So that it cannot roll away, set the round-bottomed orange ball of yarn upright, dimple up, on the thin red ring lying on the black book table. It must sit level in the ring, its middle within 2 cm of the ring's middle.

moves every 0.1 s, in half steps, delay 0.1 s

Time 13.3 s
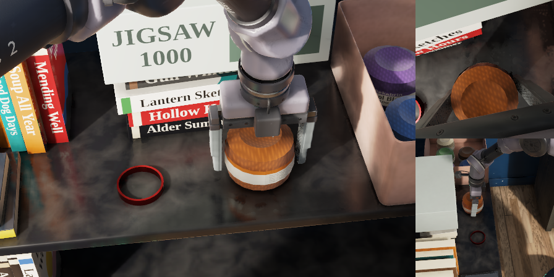C545 R513687421499599511599500511109e483564364

R500502500
hold
hold
hold
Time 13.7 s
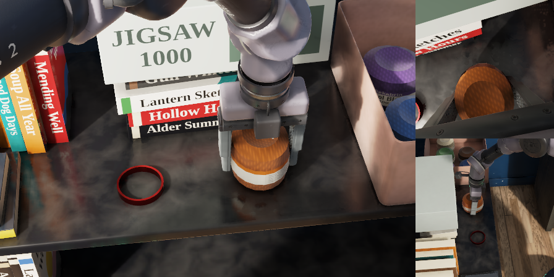C545 R513687422499599512599500511084e483564364

hold
hold
R500492500500500500497
R500478500
R497456499
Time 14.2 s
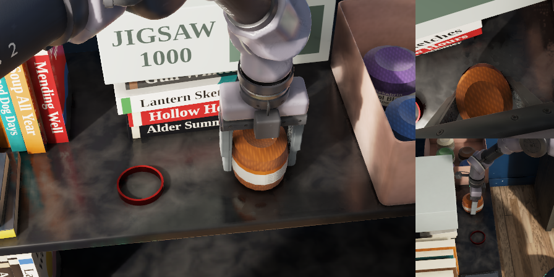C545 R513686421499599512599500511081e483564364

R486440497
R460442493
R430454488
R409474485498500501497
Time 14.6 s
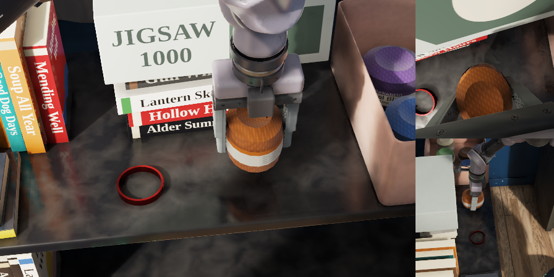C545 R509675421499599513599499511080e481551365

R403492482
R400500482
R401502483498498501497
R409504485
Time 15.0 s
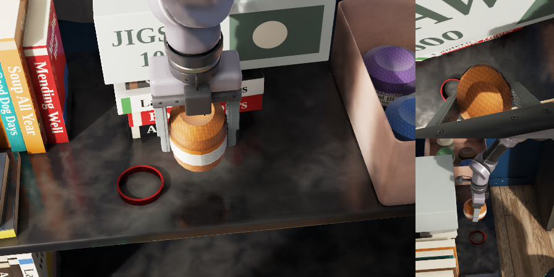C545 R489672417499599512599499510079e471539367

R422506486
R443506489
R464504492501500502497
R483502496
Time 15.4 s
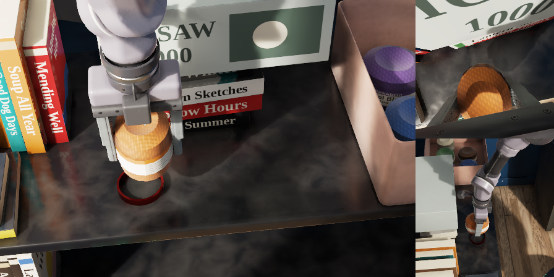C545 R472673414500599512599499511077e461536370

hold
hold
R501500502498500501497
hold
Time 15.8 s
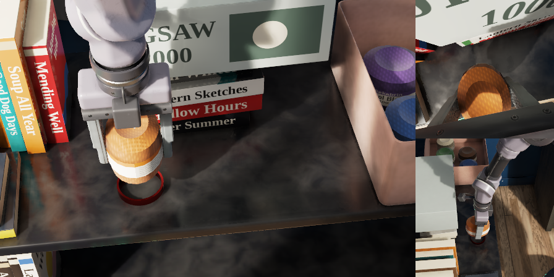C545 R470674414499599512599500511076e460535370

hold
R500512500
R500526500
R500538500500500500497
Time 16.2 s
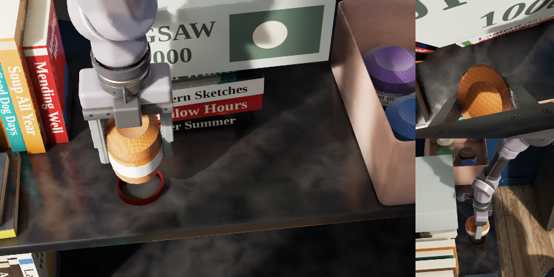C545 R470675414499599512599500511075e461537370

R502540499
R500534500
R500522500
R500510500
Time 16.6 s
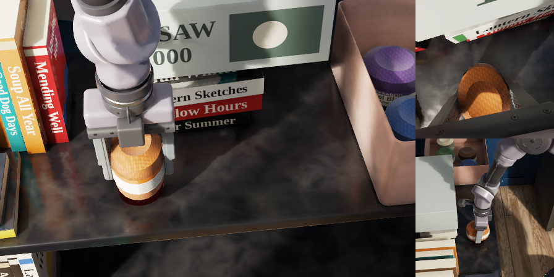C545 R470683414499599511599500511074e461544372

hold
hold
R500500500500500500536
hold
hold
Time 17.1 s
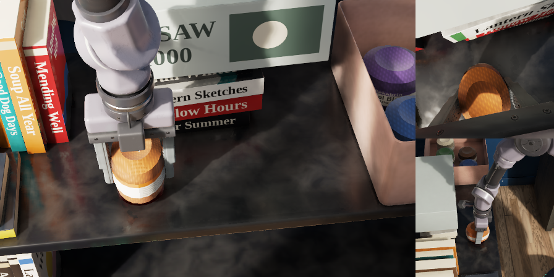C545 R470684414499599512599500511074e461545372

hold
hold
hold
R499494498
R501486497
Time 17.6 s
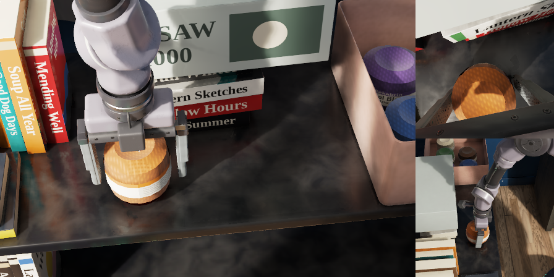C545 R470684414499599512599500511110e461545372

R499468496
R500446493
R501426490
R503414486
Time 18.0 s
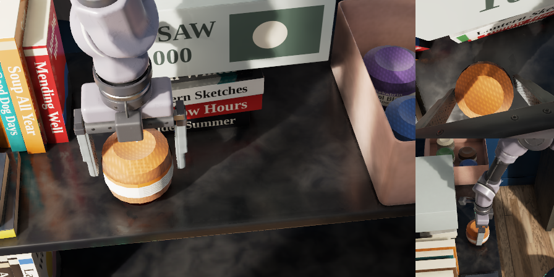C545 R470677413499599512599500511110e461538370

R502414482500500500500
R501424476
R501442476
R502464482
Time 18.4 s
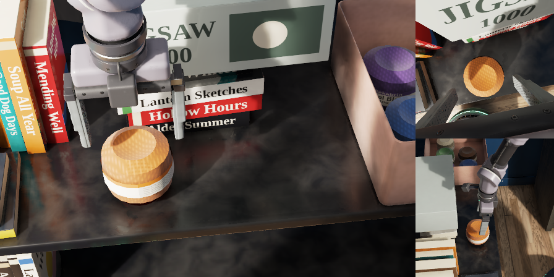C545 R471659409499599513599500511110e460522364

R503482491
R502492496
hold
hold
